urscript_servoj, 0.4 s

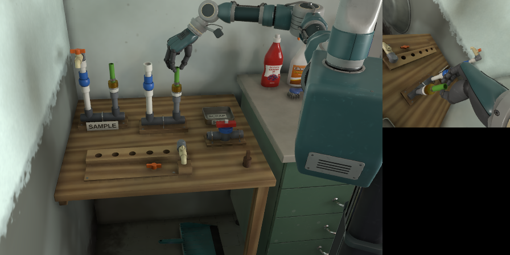R joints 105 79 -106 86 115 -54 -52, 553 -420 259, 15 -10 -98, 68 74 3, 16, tips 14 31 124, 24 61 126, 6 62 126, -10 43 56, -22 42 51. Torso joints 743. Base. Camera 131 734 793, 25 -80 -54, -95 -32 3
servoj([1.8263, 1.3845, -1.8461, 1.4954, 2.0001, -0.9499, -0.9093])
rq_move(213)
set_thumb([0.014, 0.031, 0.124])
set_index([0.024, 0.061, 0.126])
set_middle([0.006, 0.062, 0.126])
set_ring([-0.010, 0.043, 0.056])
set_little([-0.022, 0.042, 0.051])
set_torso([0.743])
set_base([0.000, 0.000, 0.0000])

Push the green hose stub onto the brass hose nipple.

servoj([1.8273, 1.2838, -1.8192, 1.3000, 2.1327, -1.1591, -0.9196])
rq_move(240)
set_thumb([0.015, 0.036, 0.124])
set_index([0.024, 0.056, 0.125])
set_middle([0.006, 0.057, 0.125])
set_ring([-0.010, 0.041, 0.066])
set_little([-0.021, 0.039, 0.060])
set_base([0.000, 0.000, 0.0001])
